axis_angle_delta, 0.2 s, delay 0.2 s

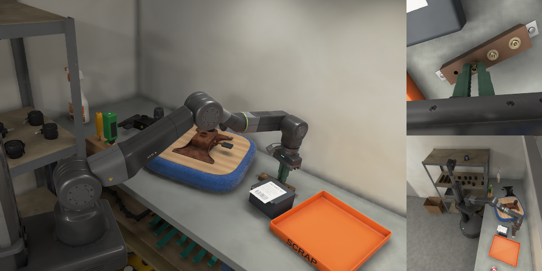R 811 -62 981, 0 0 -100, 3 100 0, 9. Base. Camera -21 -822 1711, 45 76 -47, 88 -46 9

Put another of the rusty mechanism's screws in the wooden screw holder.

position: 0.0 0.0 -0.2; gripper: 0.7
base: 0.0 0.0 0.0
